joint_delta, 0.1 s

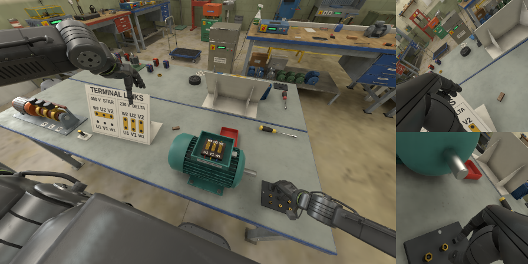R joints 61 71 -108 118 18 -29 58, 397 -243 54, 0 0 -100, 87 50 0, 9, tips 13 24 105, 13 54 105, 6 37 63, -9 34 55, -18 33 50. L joints 7 109 4 124 84 -64 53, 443 369 404, 0 0 -100, -98 -21 0, 81, tips 13 10 103, 18 -89 104, 3 -90 105, -11 -90 102, -24 -88 86. Torso joints 812. Base. Camera 125 26 678, 61 21 -77, 33 -94 0

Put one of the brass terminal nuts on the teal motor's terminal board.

R464478514477457503532499t500500500m500500500r500500500l500500500 L499500500500500500500500 B500500500
